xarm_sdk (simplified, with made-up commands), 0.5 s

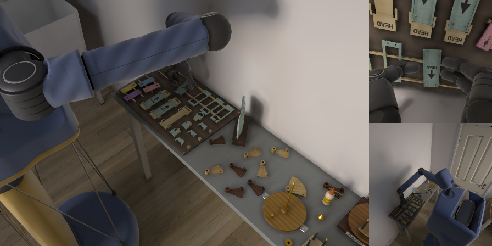R 725 38 848, 0 -2 -100, -23 97 -1, 46, tips 0 -35 159, 15 34 160, -15 34 160. Base. Camera 58 -1063 2033, 34 56 -75, 82 -57 -5
arm.set_servo_cartesian([725.5, 38.2, 848.0, -179.2, -0.2, -166.9])
arm.set_gripper_position(257)
arm.move_thumb(0.0, -35.0, 158.8)
arm.move_index(15.2, 33.5, 160.1)
arm.move_middle(-15.2, 33.5, 160.4)
base.move(0.0, 0.0, 0.0)

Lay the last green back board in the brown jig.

arm.set_servo_cartesian([752.6, 47.9, 832.8, -179.1, 0.2, -165.3])
arm.move_thumb(0.0, -35.3, 158.9)
arm.move_index(15.2, 33.0, 160.1)
arm.move_middle(-15.2, 33.0, 160.3)
base.move(0.0, -0.2, 0.0)
